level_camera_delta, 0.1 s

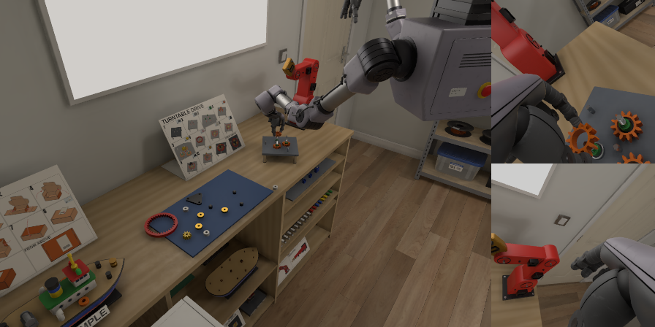R 462 247 1570, 0 100 0, -18 0 98, 96, tips 15 -12 123, 26 105 124, 5 106 125, -16 106 122, -40 102 103. L 163 774 1488, 0 100 0, -62 0 -78, 18, tips 16 -22 124, 22 -67 126, 5 -45 63, -12 -43 55, -28 -40 51. Base. Camera 891, 0 54 84, 100 0 0

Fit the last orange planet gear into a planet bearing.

R500500500 L498501500500502500485t503485497i499515496m500500500r500500500l500500500 B500500500
